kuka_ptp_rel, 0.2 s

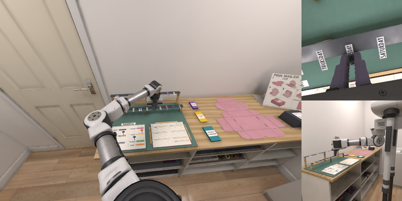R joints -38 86 87 92 103 86 -54, 834 -71 939, 20 0 -98, 2 -100 1, 11. Torso joints 679. Base. Camera 256 -6 1482, 78 -5 -63, -7 -100 0

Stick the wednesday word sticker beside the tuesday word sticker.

PTP_REL {A1 -1.88, A2 0.28, A3 -0.49, A4 3.02, A5 -1.25, A6 -0.21, A7 5.39}
GRIP(10.6)
